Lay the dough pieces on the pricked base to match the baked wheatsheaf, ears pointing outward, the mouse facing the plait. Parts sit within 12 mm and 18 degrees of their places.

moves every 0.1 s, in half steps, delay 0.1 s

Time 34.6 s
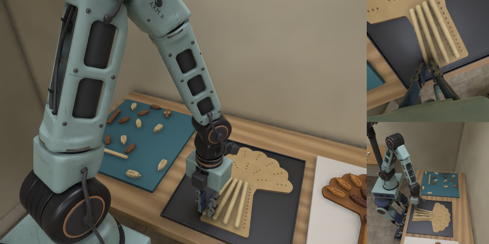C537 R517662365500600500582500442015e481513349

hold
R500484500
R498468501
R492462503
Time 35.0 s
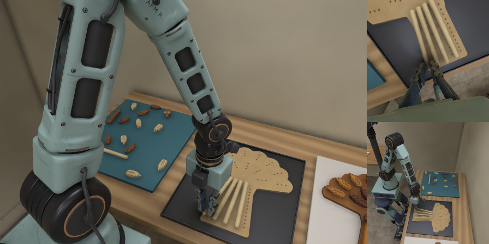C537 R517658365500600500582500442015e478511347

R486462509500502500505
R468472524500510500500
R446482538500520500500
R422488555501530502500
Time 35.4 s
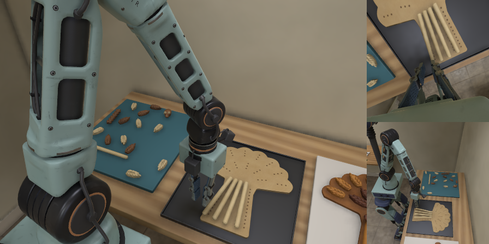C537 R510652370501600500577500436020e470508342

R405490568501538502500
R398496570501542502500
R396500571501544502500
R396500573501546502500
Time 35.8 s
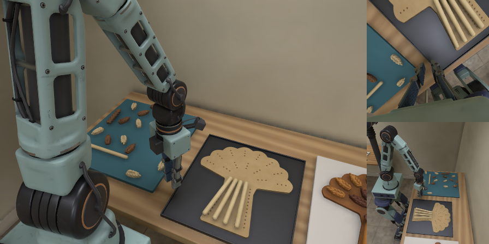C537 R489650385501600500554499416020e462508344

R396500573501548504500
R396500571501548504500
R396500571501546502500
R396502573501546502500e452514538
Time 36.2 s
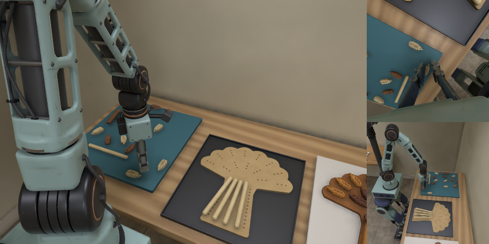C537 R467650400501600499522499403020e454509351

R395504574503548503500
R396504573503546503500
R396504573501546502500
R400506572501544502500
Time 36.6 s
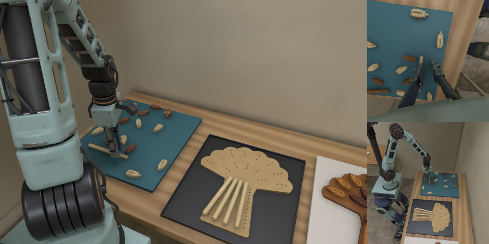C537 R444651417501600499488499401020e442514360

R401506569501542502500
R418504557501534502500
R438502546503526503500
R465502527503514501500
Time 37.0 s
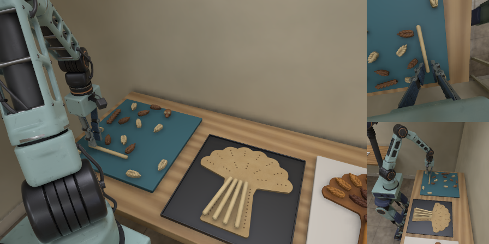C537 R426652429501600499462500407020e431521367

R483500512501506502500
R493500505
hold
hold
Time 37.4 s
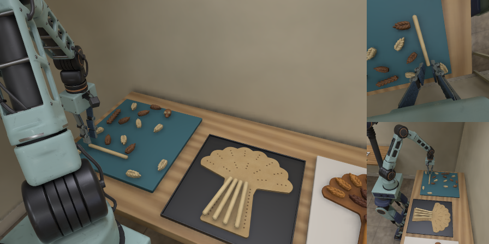C537 R424652431500600500460500409020e430522368

hold
hold
R501514502
R499530504
R500534506
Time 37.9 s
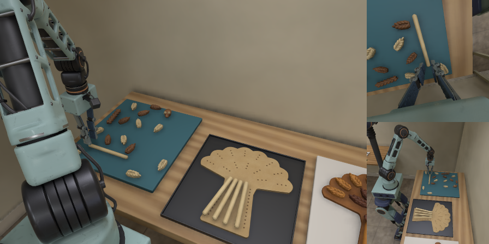C537 R424655432500600500460500408020e429523370

R501532502
R500522500
R500512500
hold
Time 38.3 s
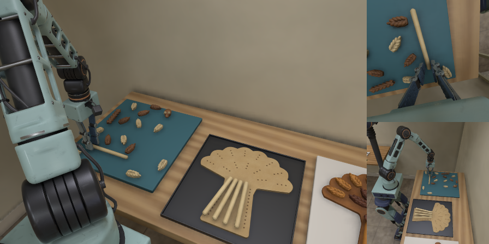C537 R424660432500600500460500408020e428525373

hold
hold
R500500500500500500491
hold
hold
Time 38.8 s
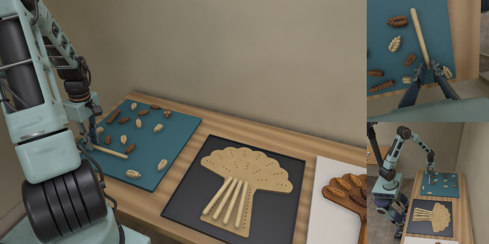C537 R424660432500600500460500408013e428525373

hold
R500492500
R500478500
R501464497
